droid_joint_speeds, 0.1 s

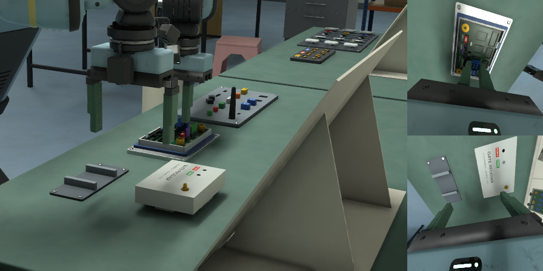R joints 133 39 -96 78 -83 92 -54, 610 -268 114, 1 0 -100, 100 5 1, 109. L joints 131 13 -102 84 -80 81 -18, 542 22 56, 0 -1 -100, -100 -6 0, 18. Torso joints 326. Base. Camera 1104 -1095 412, -39 87 -30, 90 43 5

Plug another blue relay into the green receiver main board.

[0.00, 0.00, 0.00, 0.00, 0.00, 0.00, 0.00, 0.01, -0.04, 0.00, -0.02, 0.00, -0.03, -0.03, 0.00, 1.00, 0.000, 0.000, 0.000, 0.00]
